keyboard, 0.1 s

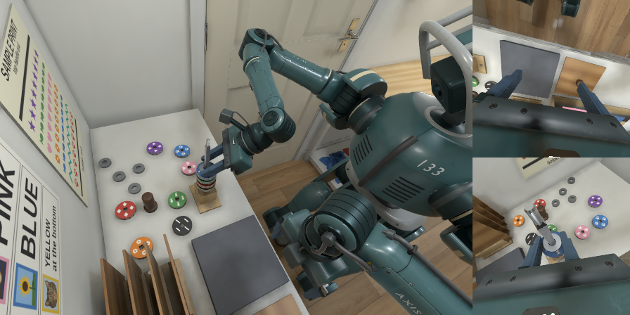R -15 472 348, -71 70 -6, -9 -1 100, 35. L 175 470 123, 0 100 0, 43 0 -90, 110. Base. Camera 637, 10 77 62, 99 -13 0

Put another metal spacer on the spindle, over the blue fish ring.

R> a1 f1 s1 z15
